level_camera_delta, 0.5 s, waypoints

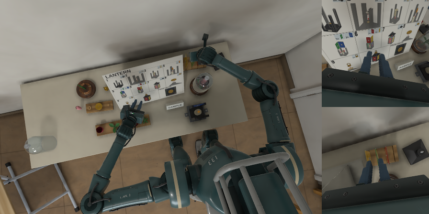R 195 978 398, -7 92 38, 99 1 17, 17. L -120 974 132, 21 64 74, 97 -2 -25, 19. Base. Camera 1922, 0 99 11, 100 0 0

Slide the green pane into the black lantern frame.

R498577523501501499500 L500500500 B500500500
